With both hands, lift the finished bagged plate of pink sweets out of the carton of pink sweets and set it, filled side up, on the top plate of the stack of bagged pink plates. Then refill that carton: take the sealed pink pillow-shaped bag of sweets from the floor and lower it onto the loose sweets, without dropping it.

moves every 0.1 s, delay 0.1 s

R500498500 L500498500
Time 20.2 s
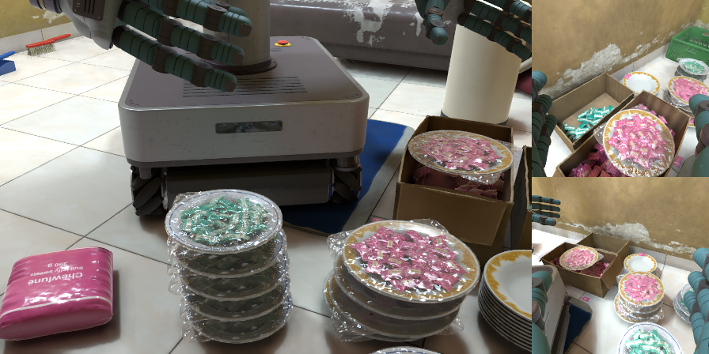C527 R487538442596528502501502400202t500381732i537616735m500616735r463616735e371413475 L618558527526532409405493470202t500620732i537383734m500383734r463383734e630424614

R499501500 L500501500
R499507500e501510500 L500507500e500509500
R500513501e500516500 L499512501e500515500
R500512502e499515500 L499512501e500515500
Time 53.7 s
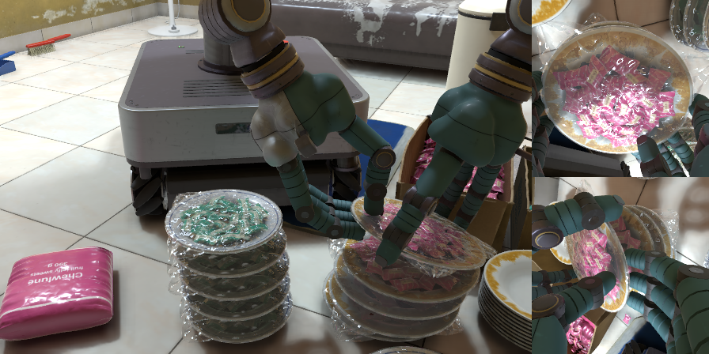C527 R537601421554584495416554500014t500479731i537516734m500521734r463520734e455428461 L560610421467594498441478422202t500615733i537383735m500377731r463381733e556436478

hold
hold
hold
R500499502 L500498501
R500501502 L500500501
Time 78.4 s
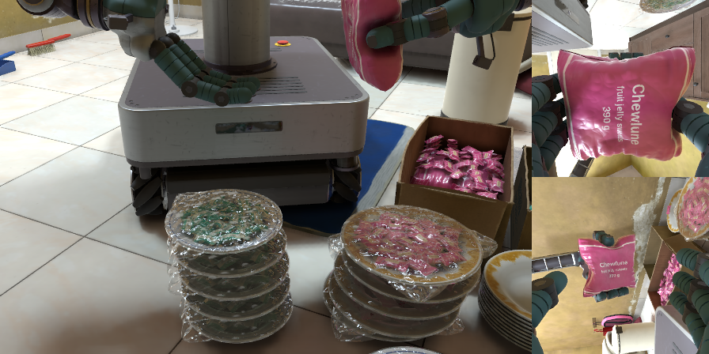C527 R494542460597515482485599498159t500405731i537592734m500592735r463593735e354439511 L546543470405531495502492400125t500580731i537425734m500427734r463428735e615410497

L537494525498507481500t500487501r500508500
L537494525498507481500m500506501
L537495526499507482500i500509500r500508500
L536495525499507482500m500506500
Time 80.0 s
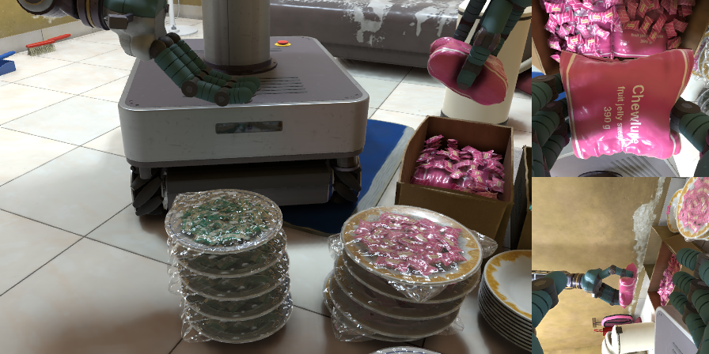C527 R494542460597515482484599498159t500405731i537592734m500592735r463593735e354439511 L605572510474596506464496407120t500578732i537427735m500430735r463431735e628374502

L514542511498503486500
L507536506498501490500
L502524502498500494500
L500511500
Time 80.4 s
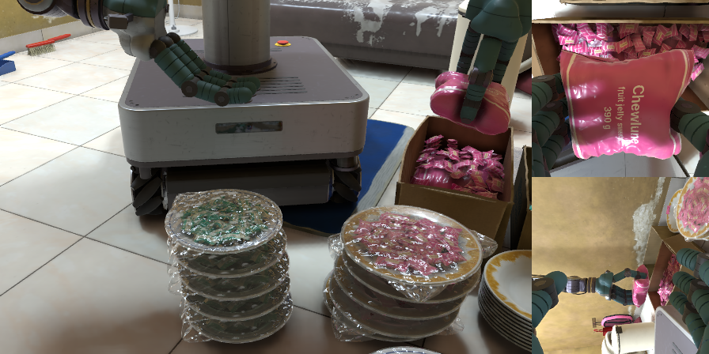C527 R494542460597515482484599498159t500405731i537592734m500592735r463593735e354439511 L610590514490599505460501408120t500577732i537427735m500430735r463431735e632390510

L500502499
L500499500499500499500
hold
hold
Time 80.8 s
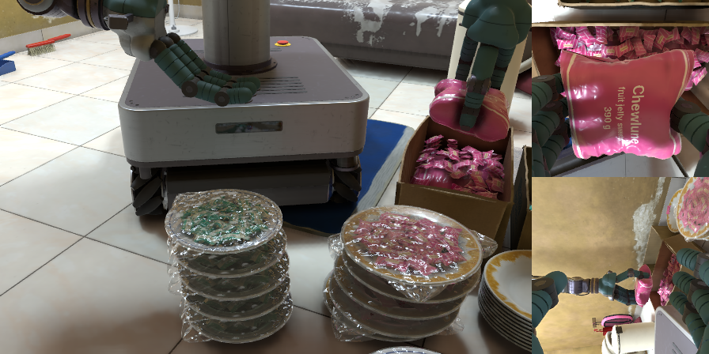C527 R494542460597515482484599498159t500405731i537592734m500592735r463593735e354439510 L610592514492600504460501409120t500578732i537427735m500430735r463431735e632394513

hold
hold
L499496500
hold
L500496499
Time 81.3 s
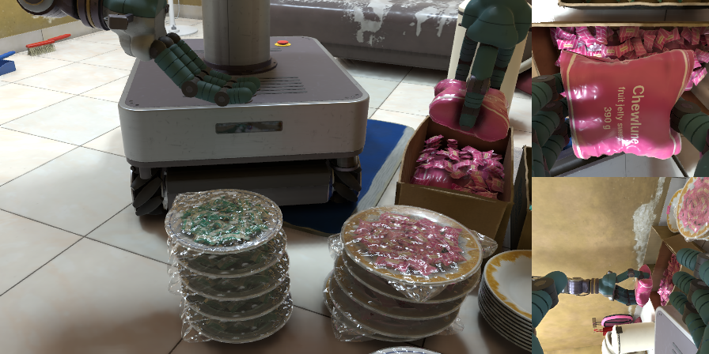C527 R494542460597515482484599498159t500405731i537592734m500592735r463593735e354439510 L610592514492600504460500408120t500577732i537427735m500430735r463431735e633394513

hold
hold
hold
L499499501
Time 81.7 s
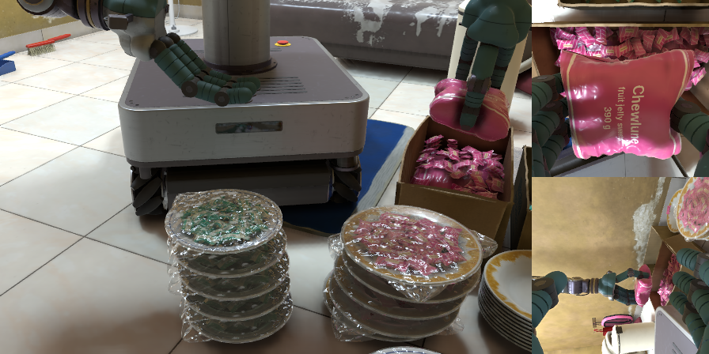C527 R494542460597515482484599498159t500405731i537592734m500592735r463593735e354439511 L610592513492600504460500408120t500578732i537427735m500430735r463431735e633394513

L499502501500500499500
L498510501499500498500
L497519501498500496500
L497530502498500495500
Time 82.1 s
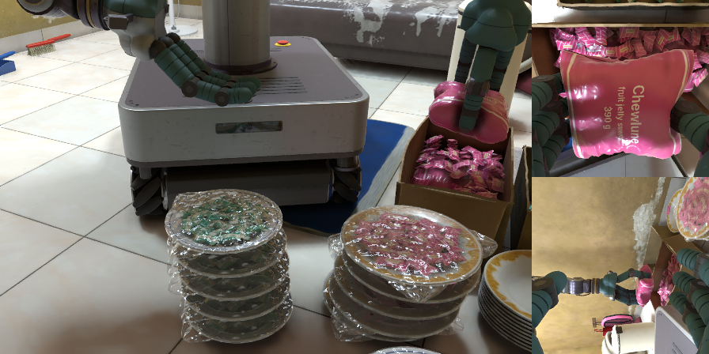C527 R494542460597515482484599498159t500405731i537592734m500592735r463593735e354439510 L610594513493600504460501408120t500578732i537427735m500430735r463431735e633397514

L498536501497500495500
L498539501
L500538501498500497500
L500533500
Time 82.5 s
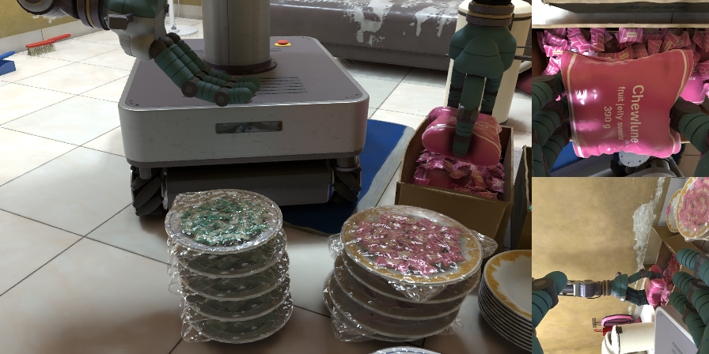C527 R494542460597515482484599498159t500405731i537592734m500592735r463593735e354439511 L609610514498600502460501409120t500577732i537427735m500430735r463431735e630412519

L500526500
L500518500
L500512500
L501508500
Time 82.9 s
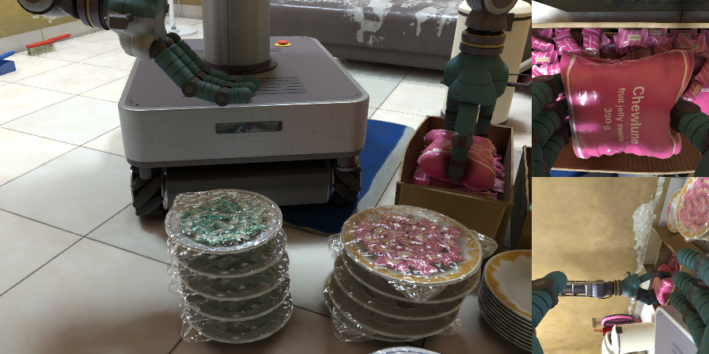C527 R494542460597515482484599498159t500405731i537592734m500592735r463593735e354439510 L609623514499600501460501408120t500578732i537428735m500430735r463431735e624425520

L502506500t500488500
Li500507500m500506500r500507500
hold
Lr500507499
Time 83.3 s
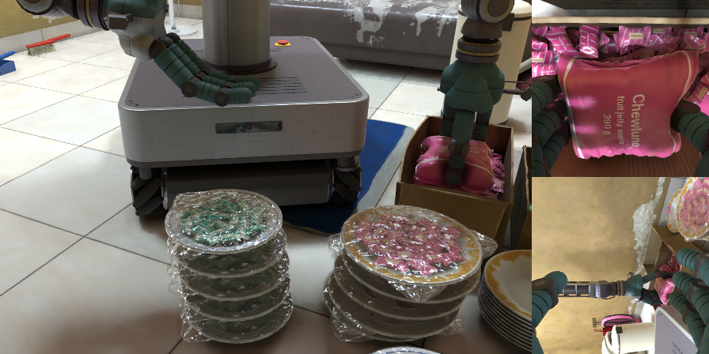C527 R494542460597515482484599498159t500405731i537592734m500592735r463593735e354439510 L609626514500600501460501408119t500577732i537428735m500430735r463431735e622428521

Lr500507499
hold
hold
hold
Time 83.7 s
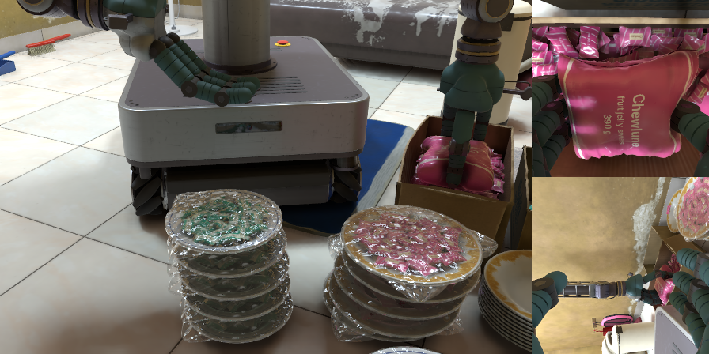C527 R494542460597515482484599498159t500405731i537592734m500592735r463593735e354439510 L609626514500600501460501408118t500577732i537428735m500430735r463432735e623428521

L500498500500500500500
Li500508500
hold
hold
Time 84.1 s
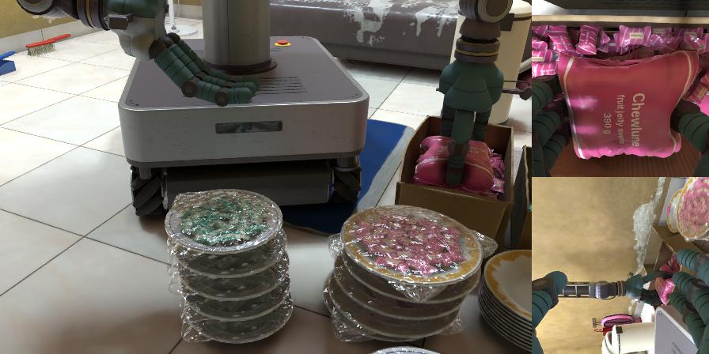C527 R494542460597515482484599498159t500405731i537592734m500592735r463593735e354439510 L608626514501600501461501408118t500577732i537428735m500430735r463432735e623428521

hold
L500498500500500500500
hold
hold
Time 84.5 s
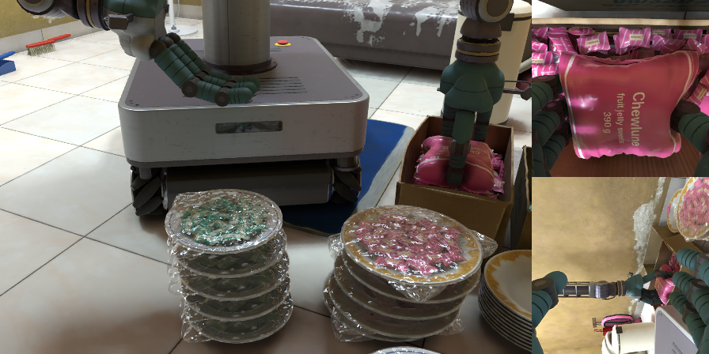C527 R494542460597515482484599498159t500405731i537592734m500592735r463593735e354439510 L609626514501600501461501408118t500577732i537429735m500431735r463432735e623428521

hold
hold
Lt500492500i500504500m500502500r500503500
Lt500504501i500492501m500490501r500490501
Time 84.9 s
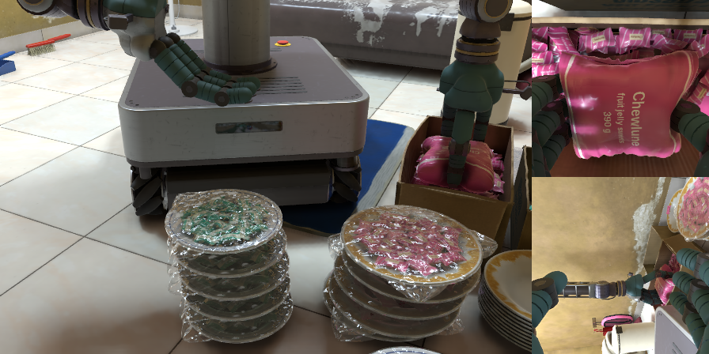C527 R494542460597515482484599498159t500405731i537592734m500592735r463593735e354439510 L609626514501600501461501408118t500577732i537429735m500431735r463432735e623428522

Lt500515500i500481500m500479500r500478500
Lt500518499i500481499m500479499r500478499
Lt500517499i500485499m500484499r500483499
Lt500511499i500493499m500493499r500493499
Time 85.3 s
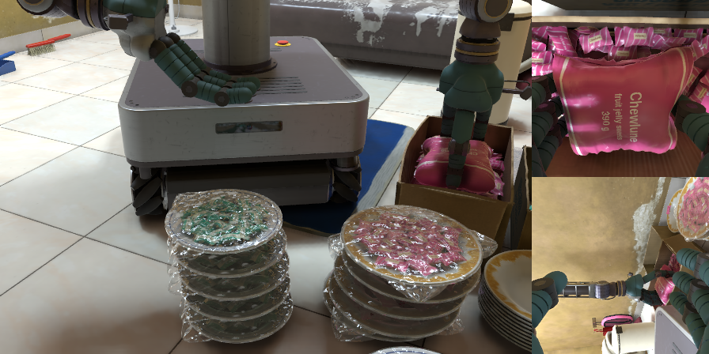C527 R494542460597515482484599498159t500405731i537592734m500592735r463593735e354439510 L609626514501600501461501408149t500590732i537412735m500412735r463412735e623428521

Lt500503500i500498500m500498500
Li500501500r500501500
Lt500499500
Lt500499500m500501500
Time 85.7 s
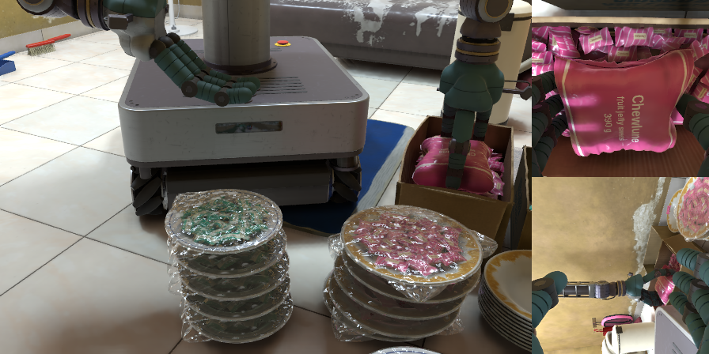C527 R494542460597515482484599498159t500405731i537592734m500592735r463593735e354439510 L609626514501600501461501408164t500598732i537405734m500405735r463405734e623428521

L500498500t500505500i500495500m500495500r500495500
L502497499500501501500t500509500i500489500m500489500r500489500
L502492499t500510501i500489501m500485500r500488501
L501485499t500507501i500490500r500489500
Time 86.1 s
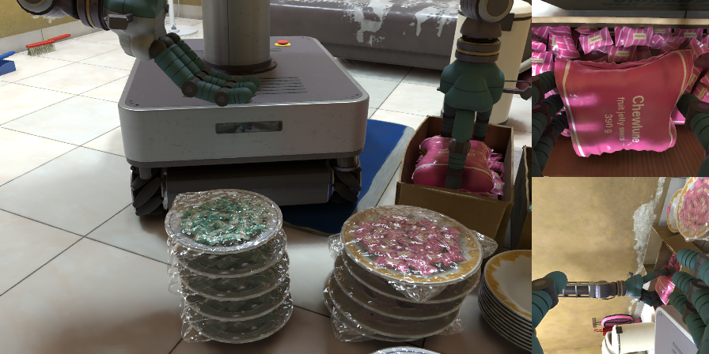C527 R494542460597515482484599498159t500405731i537592734m500592735r463593735e354439510 L609626514500600501460501408174t500602732i537400734m500400735r463400735e623427521

L499475500t500505501
L499466501t500506500i500497500
L500457501t500504499
L499452501
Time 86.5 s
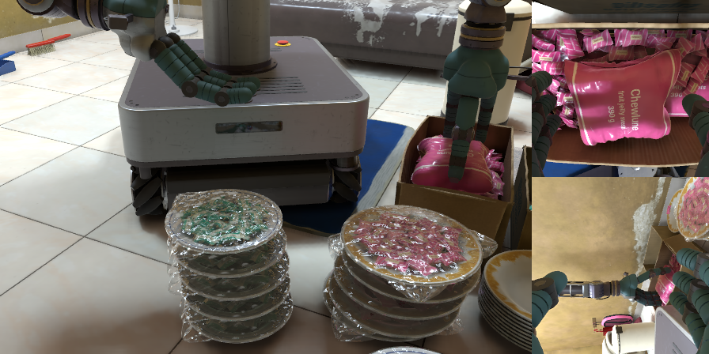C527 R494542460597515482485599498159t500405731i537592734m500592735r463593735e354439510 L609616514501600501460501408193t500610732i537390735m500389735r463390735e628419521

L498449502500500501500
L495449503t500501500
L493452504
L492456505
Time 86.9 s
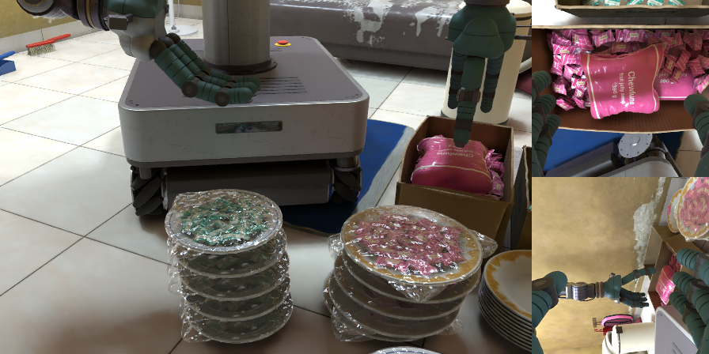C527 R494542460597515482485599498159t500405731i537592734m500592735r463593735e354439510 L608596514501600500460500408195t500612732i537389735m500389735r463390735e637401523

L491464504
L492473504
L494483503
L498491502
